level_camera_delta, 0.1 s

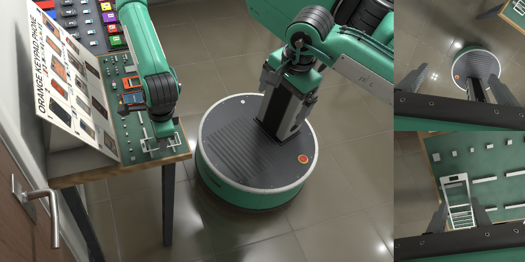R -42 859 590, -1 100 1, -30 -1 95, 43. L 239 642 559, 0 100 0, -61 0 79, 110. Base. Camera 893, 6 81 59, 100 -7 0

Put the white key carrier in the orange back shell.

R484494540500500500498 L500500501500500500500 B500500500
